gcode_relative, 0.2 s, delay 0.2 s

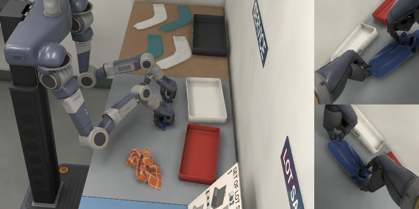R 494 25 815, 3 0 -100, 95 31 3, 35, tips 15 9 124, 16 76 125, 6 44 72, -9 40 64, -21 39 58. L 502 184 817, 2 0 -100, -98 17 -2, 0, tips 14 -36 125, 17 -51 125, 6 -45 63, -10 -43 56, -22 -42 51. Base. Camera 509 -1517 2175, -3 78 -63, 100 7 4

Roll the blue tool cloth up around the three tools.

T1 G91 G1 X0.0 Y0.0 Z0.0 A0.0 B0.0 C0.0 S39.3
T1 M100 (thumb) 0.3 -1.5 -0.2
